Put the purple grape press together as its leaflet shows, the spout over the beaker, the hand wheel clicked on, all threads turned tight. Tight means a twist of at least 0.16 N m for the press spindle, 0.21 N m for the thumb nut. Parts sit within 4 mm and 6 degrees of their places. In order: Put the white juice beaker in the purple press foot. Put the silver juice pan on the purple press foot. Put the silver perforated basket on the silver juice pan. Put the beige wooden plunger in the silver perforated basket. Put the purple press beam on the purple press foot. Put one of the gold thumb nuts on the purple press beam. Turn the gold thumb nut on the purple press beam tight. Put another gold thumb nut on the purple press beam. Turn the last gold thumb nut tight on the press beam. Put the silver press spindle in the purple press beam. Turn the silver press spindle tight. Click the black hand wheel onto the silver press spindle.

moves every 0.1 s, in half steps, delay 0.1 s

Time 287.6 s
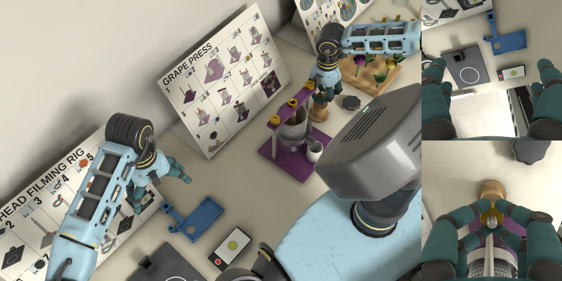C555 R555729445500600500572500431004t520492629i519512630m481507629r481494629e621657409 L446692354500600500586500552112t519566631i519434631m481434631r481566631e425650281

R498364496e504458490
R496362493e497456492
R491360489e490454493
R487370485499488499500e484460496
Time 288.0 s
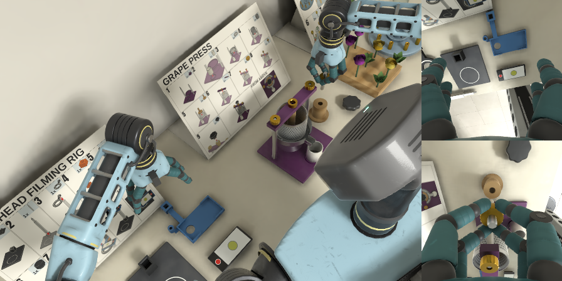C555 R555707445500600501572501431004t520492629i519512630m481507629r481495629e622651407 L446692354500600500586500552112t519566631i519434631m481434631r481566631e425650281

R484386482499466499500e480462498
R479404478499440499500e479468499
R477418475500424500500e477472501
R474430470500414500500e476478502
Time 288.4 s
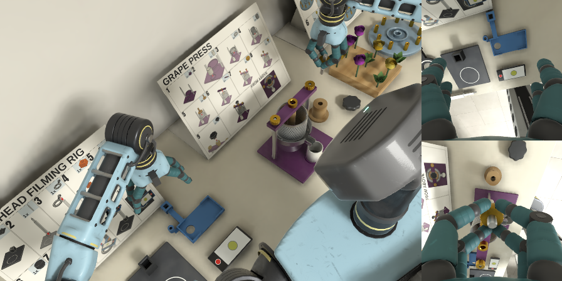C555 R552689442500600500585500448004t520492629i519512630m481507629r481495629e620645406 L446692354500600500586500552112t519566631i519434631m481434631r481566631e425650281

R468440464500410500500e473478502
R460454457500410500500e469480504
R453470453500410500500
R449486449500410500500
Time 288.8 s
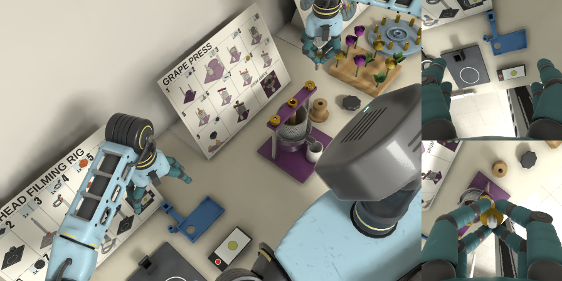C555 R546680436500600500600500497004t520492629i519512630m481507629r481495629e616641407 L446692354500600500586500552112t519566631i519434631m481434631r481566631e425650281

R447500445500410500500
R447508445500410500500
R449514446500410500500
R452522449499410501500e466502510
